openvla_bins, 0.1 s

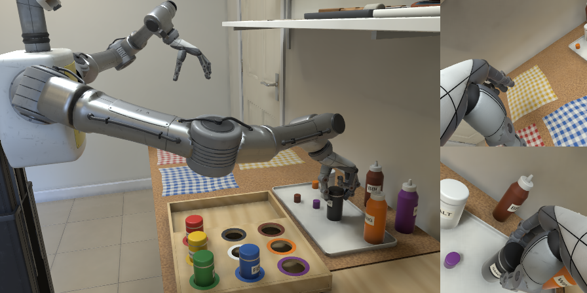R 335 138 1085, 4 95 32, 98 -9 15, 37, tips 14 20 134, 26 73 136, 7 72 135, -11 44 65. L -106 -261 1416, 4 95 31, -97 12 -23, 104, tips 9 10 133, 25 -112 135, 7 -113 135, -11 -113 131. Base. Camera 568, -4 -95 -32

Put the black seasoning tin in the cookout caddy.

128 125 127 128 128 128 54 128 128 128 128 128 128 128 127 128 128 128 128 128 128 128 128 128 128 255 128 128 128 128 128 128 128 128 128 128 128 128 128 128 128
